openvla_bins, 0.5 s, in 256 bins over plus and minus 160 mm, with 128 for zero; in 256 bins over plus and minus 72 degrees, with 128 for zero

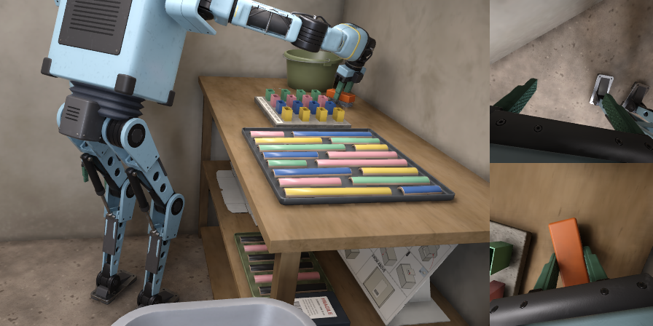R 365 -257 1766, -25 79 56, 76 -20 61, 39. L -638 85 2002, -7 92 40, 88 24 -41, 110. Base. Camera 1287, 7 -92 -39

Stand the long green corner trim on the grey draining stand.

128 121 124 128 128 128 128 128 128 128 128 128 128 255 128 128 128
